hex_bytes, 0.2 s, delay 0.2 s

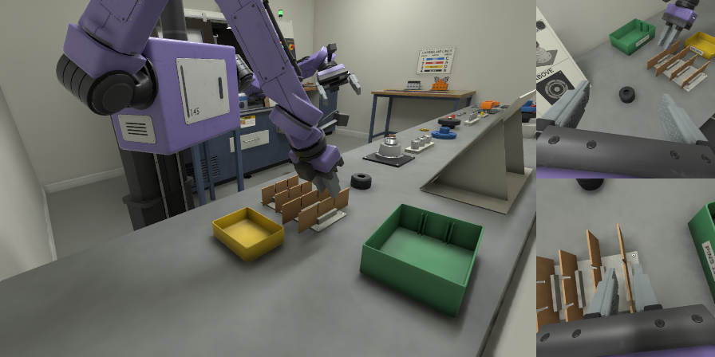R 129 253 540, 40 85 34, 65 0 -76, 24. L 231 82 873, 14 50 -85, -96 29 1, 94. Base. Camera 1196, -1 38 92, 100 3 0

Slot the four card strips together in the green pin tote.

7D880882E8097FC7FEBF7800800800800800800000800800800
